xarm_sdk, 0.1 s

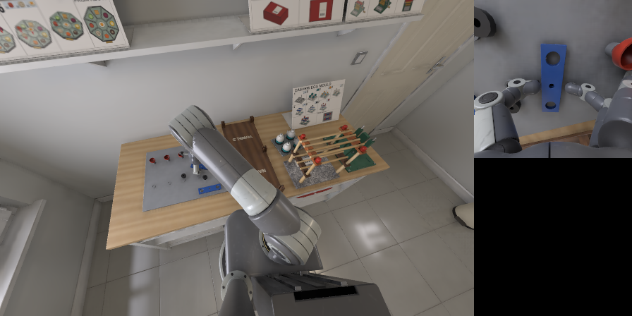R 550 344 14, 1 -1 -100, 97 -24 1, 41, tips 0 -34 158, 30 125 157, 0 31 160, -30 125 157. Base. Head -5 57. Camera 10 151 923, 54 -4 -84, -8 -100 0
arm.set_servo_cartesian([549.8, 344.3, 13.6, 179.3, 0.3, 75.9])
arm.set_gripper_position(231)
arm.move_thumb(0.0, -33.5, 157.6)
arm.move_index(30.3, 124.6, 157.1)
arm.move_middle(0.0, 31.2, 159.9)
arm.move_ring(-30.3, 125.1, 156.7)
base.move(0.0, 0.0, 0.0)
head.move(-4.6, 57.1)

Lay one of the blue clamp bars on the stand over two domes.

arm.set_servo_cartesian([549.5, 344.2, 12.9, 179.2, 0.2, 75.8])
arm.set_gripper_position(223)
arm.move_thumb(0.0, -30.4, 157.6)
arm.move_index(30.3, 124.6, 157.3)
arm.move_middle(0.0, 28.9, 160.0)
arm.move_ring(-30.3, 125.1, 156.8)
